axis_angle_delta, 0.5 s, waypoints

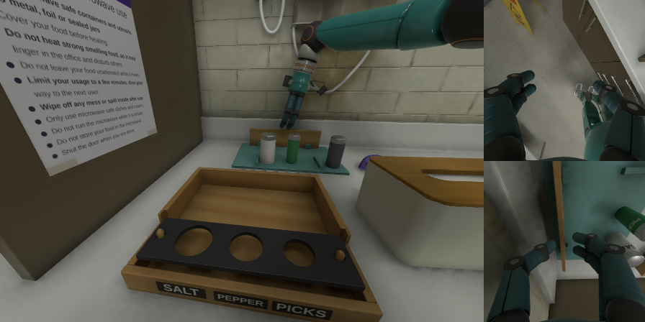R 567 -483 966, 16 17 -97, -75 66 -1, 25, tips 0 -21 146, 12 20 147, -12 21 147. L 301 379 1113, 26 7 -96, 18 -98 -2, 90, tips 0 54 145, 12 -53 146, -12 -53 147. Base. Head -34 24. Camera 185 -52 1074, 76 -51 -41, -56 -83 0

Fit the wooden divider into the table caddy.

right position: -0.1 -0.4 -2.6; rotation: 0.02 -0.01 -1.00 0.7; gripper: 0.4; thumb: 0.0 1.1 0.0; index: 0.0 -1.1 0.0; middle: 0.0 -0.9 0.0
left position: 0.0 0.0 0.0; gripper: 9.0; thumb: 0.0 0.1 0.0; index: 0.0 0.0 0.0; middle: 0.0 0.0 0.0
base: 0.0 0.0 0.0
